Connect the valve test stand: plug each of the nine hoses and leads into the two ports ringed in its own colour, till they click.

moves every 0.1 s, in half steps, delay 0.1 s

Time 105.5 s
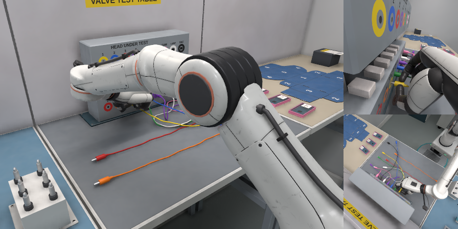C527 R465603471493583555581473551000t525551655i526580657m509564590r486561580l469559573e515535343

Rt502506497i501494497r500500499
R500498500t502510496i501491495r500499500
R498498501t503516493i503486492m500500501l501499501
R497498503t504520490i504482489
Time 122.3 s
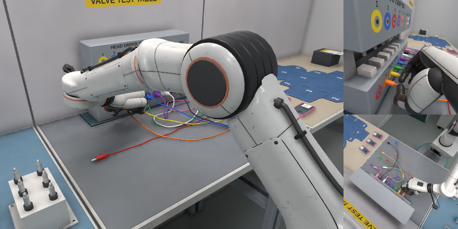C527 R459601460487581557577473557000t524553655i526580657m509562600r486558589l469556580e518528335

R532450460m500500503r500500503l501500502
R537448451497496500500m500500503l500500502
R531456453487478500500r500499502
R519466463476460499500
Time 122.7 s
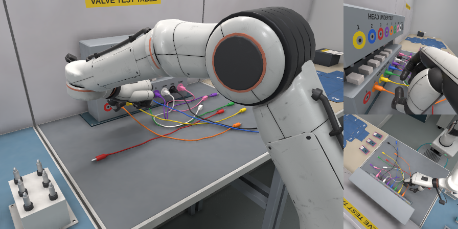C527 R465591452486581556577473558010t524545655i525588657m509562604r486558592l470556583e526519327

R507480471469448497500l501500501
R498490473468444495500
R494498474472446494500
R491502471478446495500
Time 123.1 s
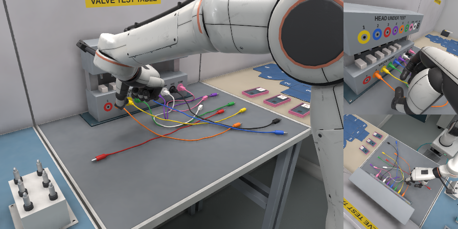C527 R466588443472591530550487586010t524545655i525589657m509562605r486557594l470556585e540510319

R492508468483448498500
R492512468487450500500
R493514467493452504500
R495516468495456507500
